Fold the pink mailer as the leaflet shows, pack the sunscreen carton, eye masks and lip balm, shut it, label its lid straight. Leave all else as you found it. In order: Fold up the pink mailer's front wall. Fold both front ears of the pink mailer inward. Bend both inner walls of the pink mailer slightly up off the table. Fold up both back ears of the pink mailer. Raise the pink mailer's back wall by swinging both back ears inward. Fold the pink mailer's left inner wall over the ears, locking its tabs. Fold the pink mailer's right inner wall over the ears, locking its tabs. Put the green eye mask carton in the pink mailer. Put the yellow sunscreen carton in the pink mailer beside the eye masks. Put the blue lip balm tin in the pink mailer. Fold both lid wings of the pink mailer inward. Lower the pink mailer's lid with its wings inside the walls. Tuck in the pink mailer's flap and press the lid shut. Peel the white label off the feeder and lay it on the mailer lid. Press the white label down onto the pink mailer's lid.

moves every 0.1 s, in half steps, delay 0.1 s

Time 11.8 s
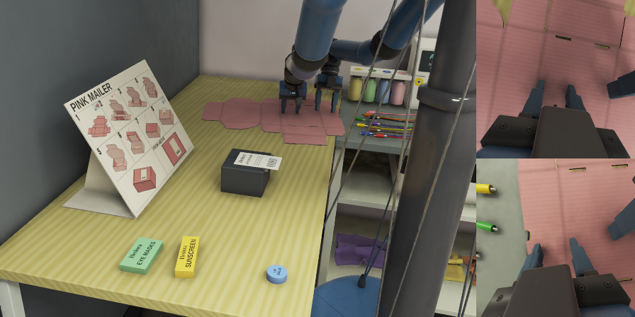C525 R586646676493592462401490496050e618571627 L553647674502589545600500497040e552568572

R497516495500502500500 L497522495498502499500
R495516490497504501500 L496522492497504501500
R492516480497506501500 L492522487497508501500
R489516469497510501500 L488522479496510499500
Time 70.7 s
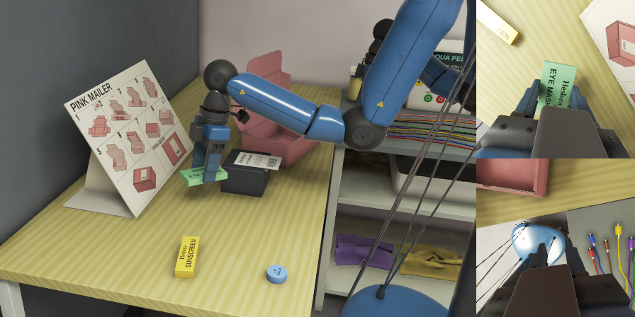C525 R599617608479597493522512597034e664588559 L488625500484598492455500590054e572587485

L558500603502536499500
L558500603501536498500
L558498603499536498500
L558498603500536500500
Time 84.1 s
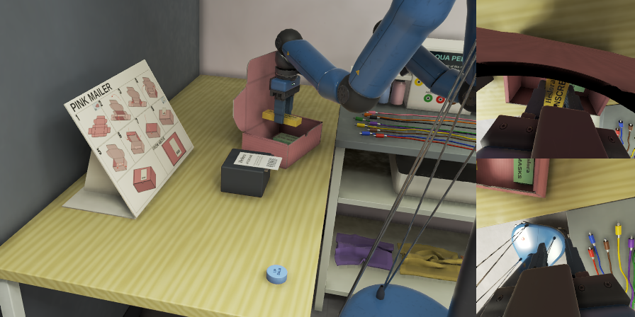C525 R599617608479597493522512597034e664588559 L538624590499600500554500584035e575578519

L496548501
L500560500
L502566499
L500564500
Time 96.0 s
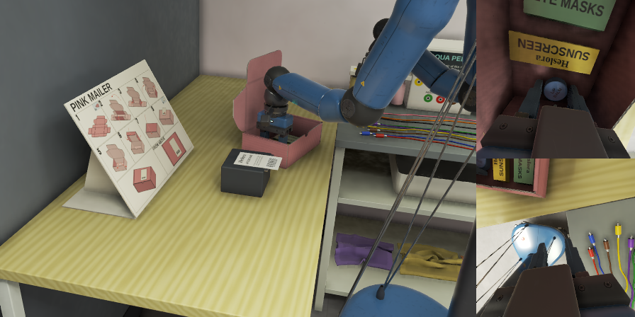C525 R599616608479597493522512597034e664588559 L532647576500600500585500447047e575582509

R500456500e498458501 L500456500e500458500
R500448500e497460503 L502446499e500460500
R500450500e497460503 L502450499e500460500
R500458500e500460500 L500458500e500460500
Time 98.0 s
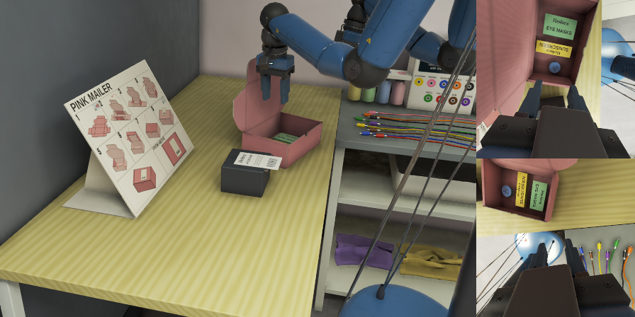C525 R580594618480598491511511599034e650567573 L530601576509599510584498446047e574559507

R417498540507424502500 L419468484503500495500
R417498540507420502500 L404488482501500498500
R417500540507420502500 L404498482
R417500540507418502500 L423500483
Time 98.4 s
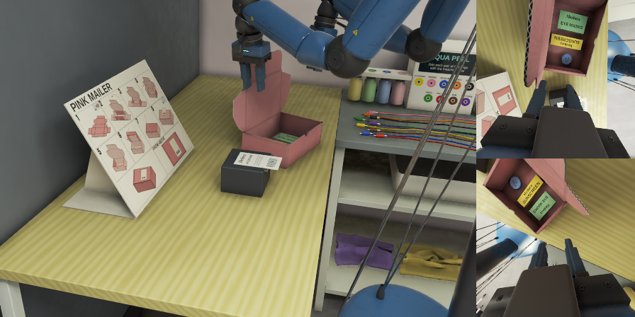C525 R561594627486598485456507589034e631563587 L513595572513598513584496446033e564555511

R421498539507422502500 L445498488
R440502530504442501500 L472498495
R462506520502466501500
R484504508502486501500
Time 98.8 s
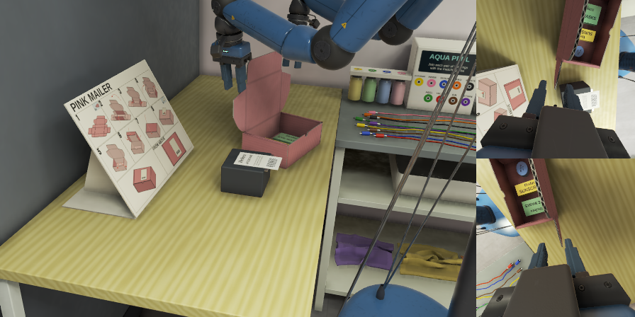C525 R545595635493598483418504557034e614554598 L502595570513598513584496446033e556551512

R499500502502496501500
R502500499
hold
R500504500 L500504500
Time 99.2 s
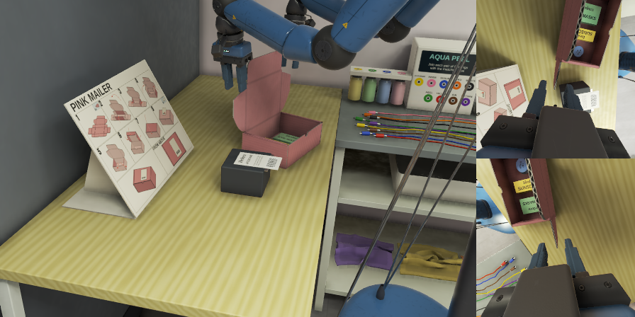C525 R544595635493598484415503553034e612552599 L503595570512598513584497446033e556551512

R502522499500502500500 L502522499500498500500
R504538499 L505538497501496502500
R504542499 L505542497
R503536497501500502466 L502536499500498500466
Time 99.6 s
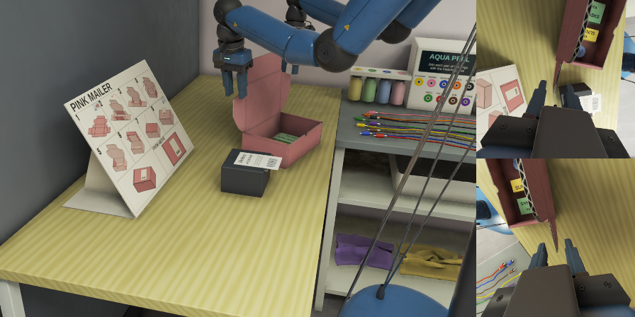C525 R545601635493598484416503554034e613553599 L503601570511598513585497448033e557552511

R501520498 L500520500
R500506500
hold
hold
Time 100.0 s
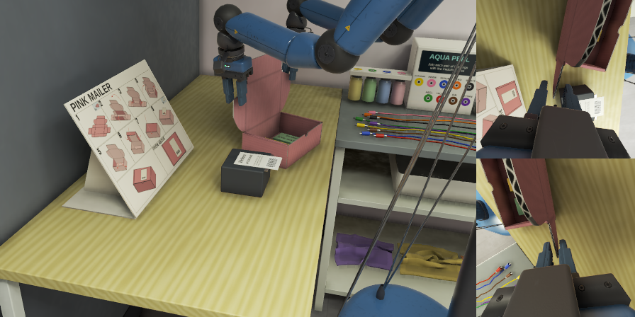C525 R545605635493598484416503554009e614554598 L503605570511598513585497448023e558552511

L502500499
hold
hold
R501498498500504500500 L502500499500496500500
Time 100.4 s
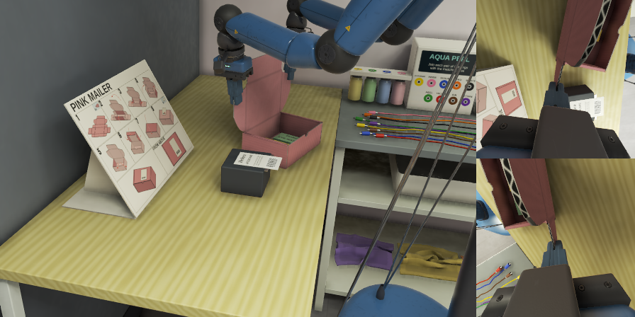C525 R545605635493598484416503554002e614554598 L504605570511598513585497448002e558552511

R510498491502524501500 L511500495503478503500
R520498482503548505500 L524500490503454505500
R529502470504574509500 L542502487506426507500
R533502458505594511500 L552504486508406508500
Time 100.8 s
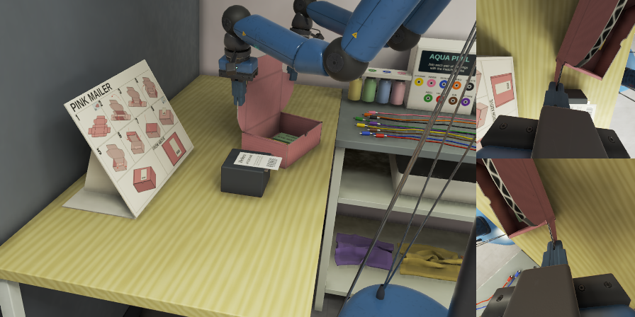C525 R548605633486598489433499574002e619557595 L507605568504598517596501471002e563556507

R529504451504600514500 L556506494512402507500
R520506449500598515500 L554508502514402507500
R510508452498596515500 L549508512516404504500
R502510454496594518500 L542510520518408504500
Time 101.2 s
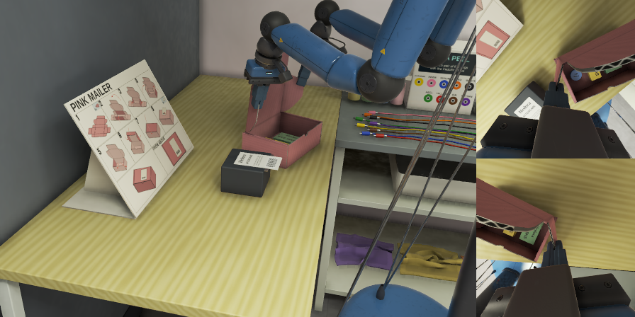C525 R554606621473596509512494599002e638565578 L520606568481596521584505553002e582564495

R497510457495588520500 L537510523519414503500
R494510460493580522500 L533510522522420505500
R502518467501554529500 L530518511526444514500
R518528475514524538500 L530530494528476530500
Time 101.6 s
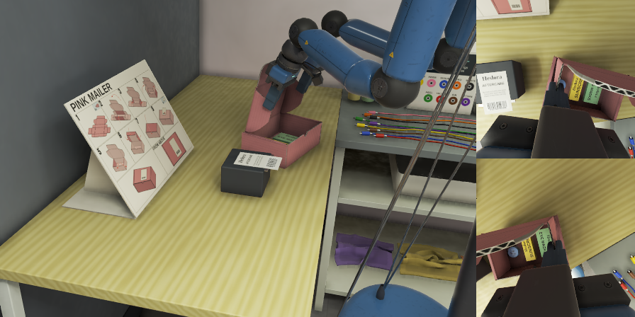C525 R553608614468592524563502578002e645566573 L526608572465592519544498590002e586565493

R529538478524506545500 L533540483532494541500
R532544481529502548500 L532546479531500546500
R527544485530498544500 L524546481528502544500
R519540493528496534500 L515542486521504540500
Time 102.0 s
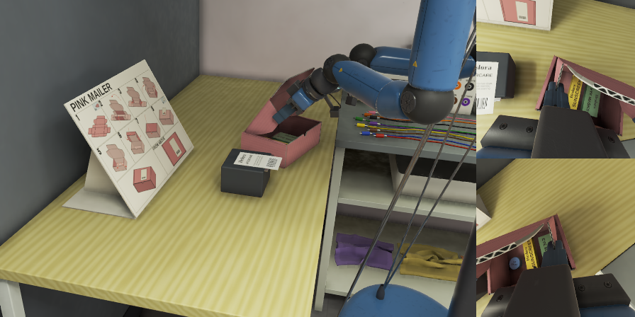C525 R559617609441569542565510575002e668565567 L533616568437569536541490591002e597567476

R511534495519494526500 L508534492514504529500
R505520497510496514500 L503520497508504514500
L502508499503502505500
R499500498
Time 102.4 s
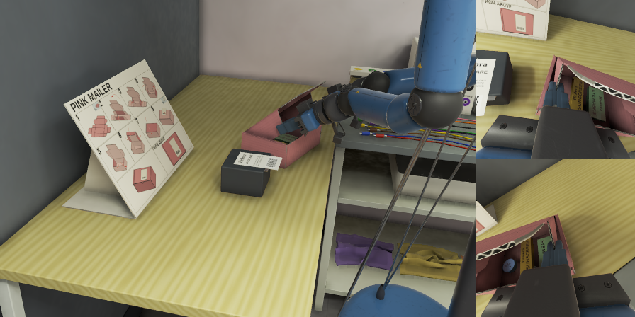C525 R561622608430553548561510578002e676564566 L535622567428553544546489588002e599566468

hold
L499500498498502501500
L497500497493506504500
L495500497491510506526
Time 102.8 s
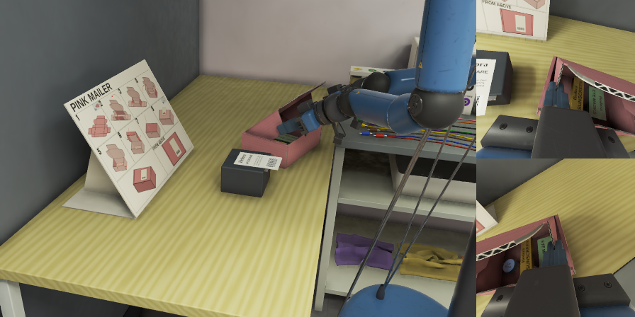C525 R561622608430553548561510578002e676564566 L535622567428553544547491588002e599566468

hold
hold
hold
hold
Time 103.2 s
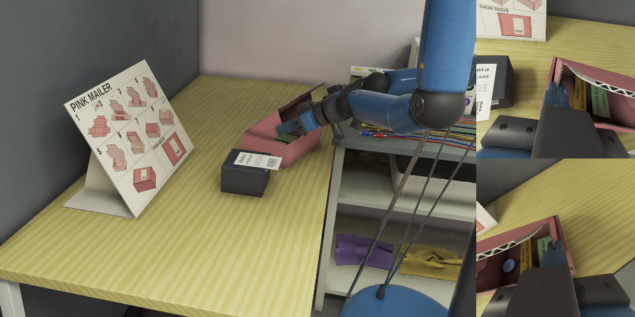C525 R561622608430553548561510578002e676564566 L534622566428553545550494586007e599566467

L500500500
hold
hold
L505494497498500501500
L517480487496502501500
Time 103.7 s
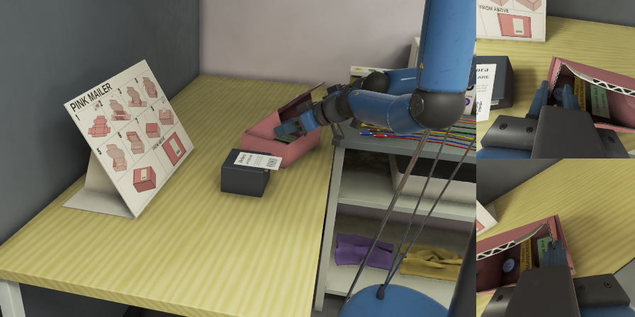C525 R561622608430553548561510579002e676564566 L534622566428553545550495586028e599566467

L522470472493506498500
L506472453490506484500
L486476446490506470540
L473480460494506462540
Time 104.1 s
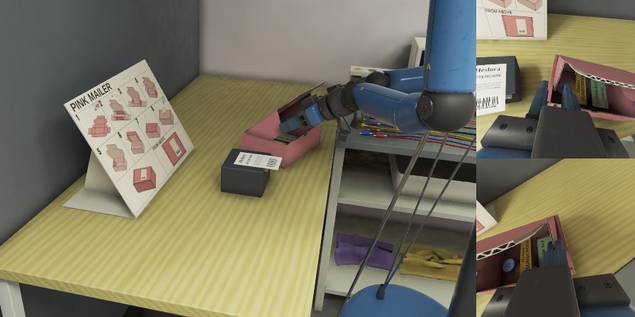C525 R561622608430553548561510579002e676564566 L537617560432559544553497585028e602565460

L467484476498506459540
L464486482499506457540
L458482499501510448534
L448478524506516434500
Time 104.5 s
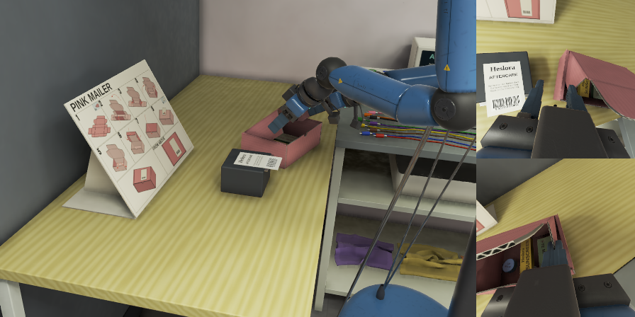C525 R561622608430553548561510579002e676564566 L530613553456578545553482583050e607565465

L447480551508520430500
L456496578510522437500
L478516590507524448500
L508532587498530461500
